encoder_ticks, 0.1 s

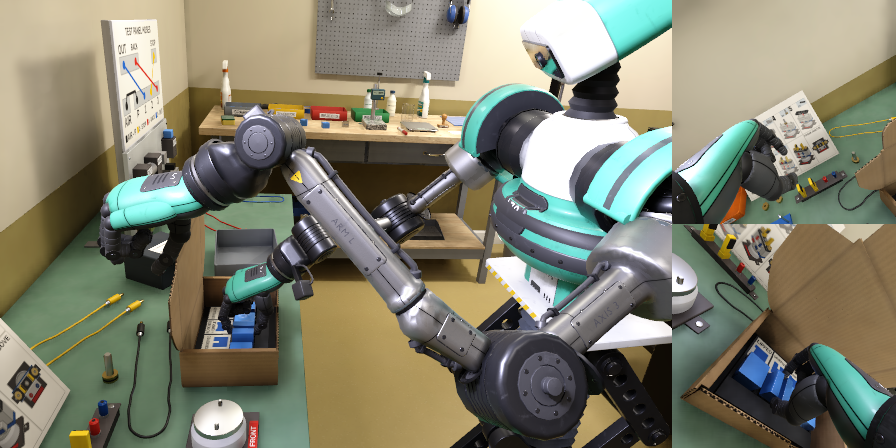R joints 40 19 -50 97 2 -87 47, 540 -79 48, 6 -18 -98, 100 -4 7, 18, tips 15 24 124, 15 69 125, 7 45 62, -10 42 56, -22 42 51. L joints 60 24 -25 90 36 -79 25, 649 157 307, 24 -21 -95, -96 6 -26, 17, tips 15 -25 124, 15 -69 125, 6 -44 74, -10 -40 66, -21 -39 60. Torso joints 314. Base. Camera 518 680 570, -16 -91 -38, -99 15 6
2498,2267,1480,3153,2076,1063,2578,18,15,24,124,15,69,125,7,45,62,-10,42,56,-22,42,51,2732,2327,1768,3068,2453,1143,2333,17,15,-25,124,15,-69,125,6,-44,74,-10,-40,66,-21,-39,60,314,0,0,2048

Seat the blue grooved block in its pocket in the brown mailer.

2495,2267,1478,3151,2073,1067,2581,2,16,44,119,18,51,120,7,45,62,-10,42,57,-22,42,51,2732,2327,1768,3068,2453,1143,2333,17,15,-25,124,15,-69,125,6,-44,75,-10,-40,66,-22,-39,59,314,0,0,2048
